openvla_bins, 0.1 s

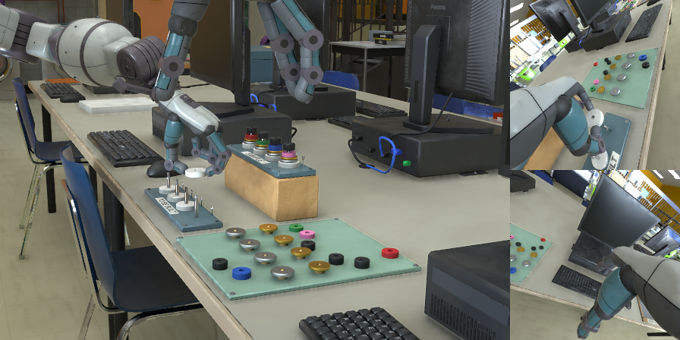R -23 -90 749, -1 97 23, 98 -4 19, 119, tips 21 -14 152, 30 130 154, 6 130 155. L -113 10 1415, 3 97 22, -94 -5 34, 22, tips 24 -28 133, 25 -87 135, 9 -55 80. Base. Camera 428, 1 -97 -23

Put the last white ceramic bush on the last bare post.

128 128 128 128 128 128 255 128 128 128 128 128 128 128 128 128 128 133 130 128 128 128 15 128 128 128 128 128 128 128 128 128 128 128 128
